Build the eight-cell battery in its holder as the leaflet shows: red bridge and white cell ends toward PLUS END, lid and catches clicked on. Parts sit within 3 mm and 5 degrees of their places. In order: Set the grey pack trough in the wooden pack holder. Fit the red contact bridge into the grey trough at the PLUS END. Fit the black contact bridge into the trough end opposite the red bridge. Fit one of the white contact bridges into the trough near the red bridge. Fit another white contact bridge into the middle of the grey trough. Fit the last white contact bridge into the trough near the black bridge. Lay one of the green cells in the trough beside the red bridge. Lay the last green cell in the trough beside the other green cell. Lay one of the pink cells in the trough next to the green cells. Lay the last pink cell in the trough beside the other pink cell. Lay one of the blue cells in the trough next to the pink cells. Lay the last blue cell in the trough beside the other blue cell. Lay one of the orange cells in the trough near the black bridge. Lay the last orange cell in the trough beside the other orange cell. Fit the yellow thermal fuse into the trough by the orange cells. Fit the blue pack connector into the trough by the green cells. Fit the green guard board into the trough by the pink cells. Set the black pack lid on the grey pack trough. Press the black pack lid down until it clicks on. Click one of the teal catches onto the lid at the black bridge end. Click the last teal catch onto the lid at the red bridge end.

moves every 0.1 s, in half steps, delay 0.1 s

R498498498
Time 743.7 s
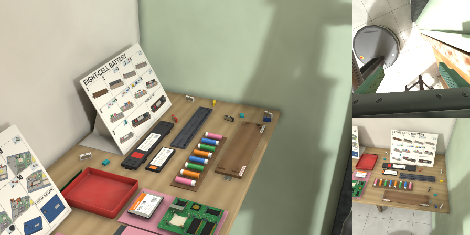C529 R712649564500600500564500576110e664547497

R490496497500502500500
R476490496500504500492
R451484492500510500500
R427478491500518500488
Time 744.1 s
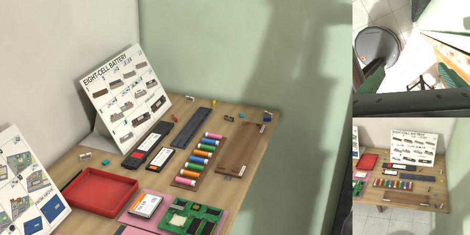C529 R708648564500600500566500575102e663547496

R406476486500524500500
R394476485500530500494
R390478486500534500500
R388482486500536502494
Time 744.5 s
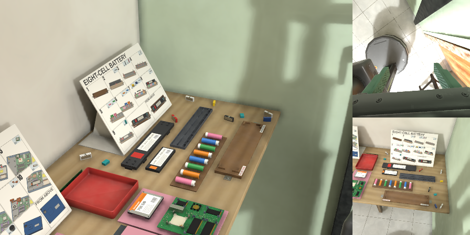C529 R687643561501600500580500560089e656544485

R388486484500536502500
R390486484500538502494
R390490486500540502500
R390492486500542502495
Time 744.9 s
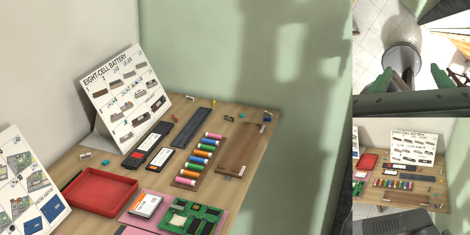C529 R663640558501600500594499534077e652543475

R390494486500542502500
R390496486500540502500
R390498486500540502500
R388500486500540502500
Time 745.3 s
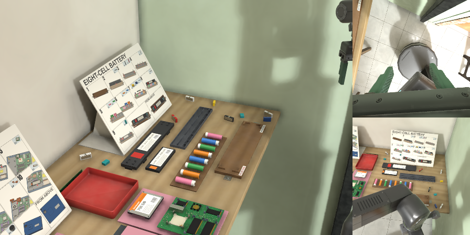C529 R639639555501600500600499504072e651543471

R388504486500540502500
R388508486498538502500
R394514487498534502500
R405518488500532502500
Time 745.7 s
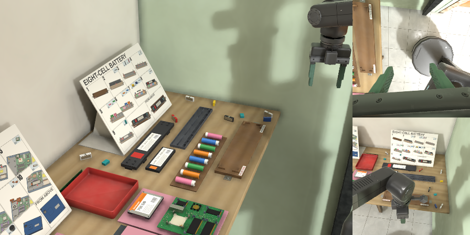C529 R614640551501600500597499474072e649543474

R429520492500524502500
R455522496500512502500
R478518498
hold
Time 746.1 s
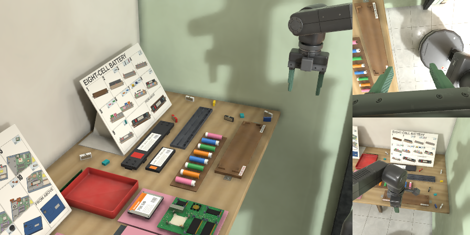C529 R601644550501600500592499461072e643544479

hold
hold
hold
R500500498 B501500500
B507500500
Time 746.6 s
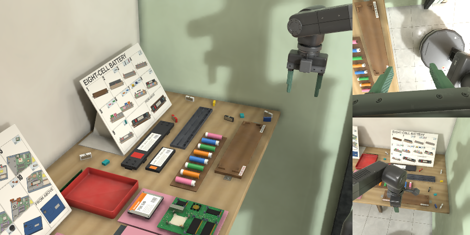C529 R601645550500600500592500461072e643544479

B519501500
B532502500
B543502500
B551502500
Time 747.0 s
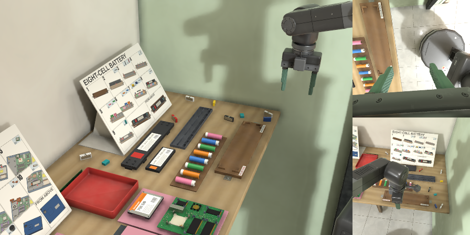C529 R595645554500600500592500461072e637544484

B557502500
B561503500
B562503500
B560503500
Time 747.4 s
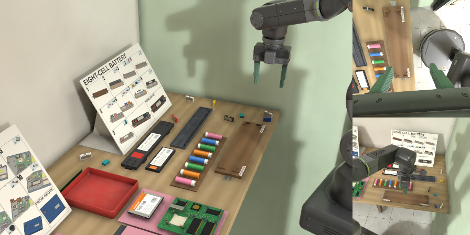C529 R575645570500600500592500461072e617544499

B556503500
B549502500
B539502500
B528501500
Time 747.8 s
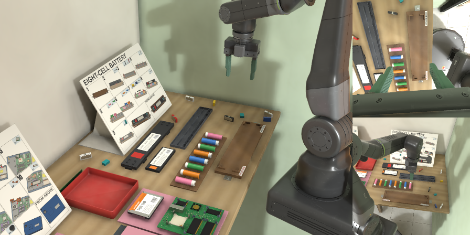C529 R554645585500600500592500461072e597544514

B516501500
hold
hold
hold
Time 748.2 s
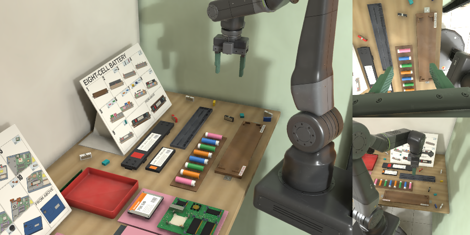C529 R548645590500600500592500461072e591544519

hold
hold
hold
hold
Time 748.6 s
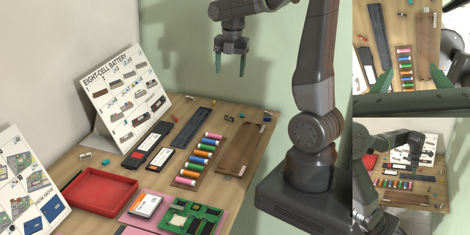C529 R548645590500600500592500461072e591544519

R491488507
R475476516
R453470532
R432476546
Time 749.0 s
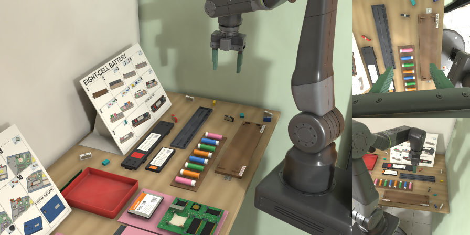C529 R545641592500600500592500461072e590544520

R419510556
R419548557
R432584548
R449606535
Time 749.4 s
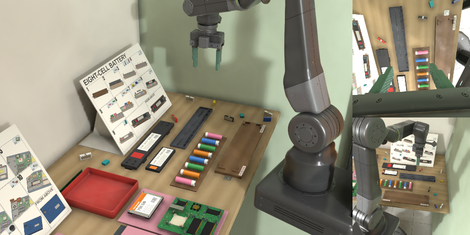C529 R527647605500600500592499461072e576548533

R464616523
R475620516
R485624511
R491624507
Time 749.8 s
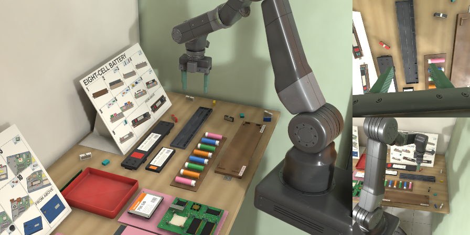C529 R519673610501600500592499461072e561557547

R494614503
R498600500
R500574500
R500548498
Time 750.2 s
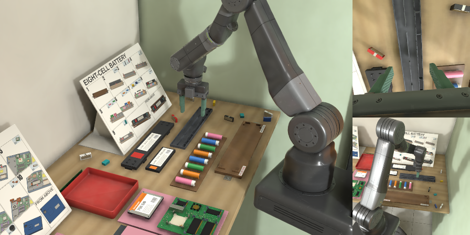C529 R518697611501600500592499461072e550568557

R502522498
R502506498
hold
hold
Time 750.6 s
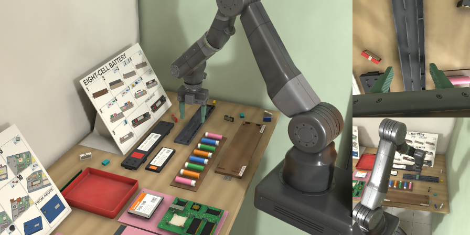C529 R518702611500600500592500461072e548571560

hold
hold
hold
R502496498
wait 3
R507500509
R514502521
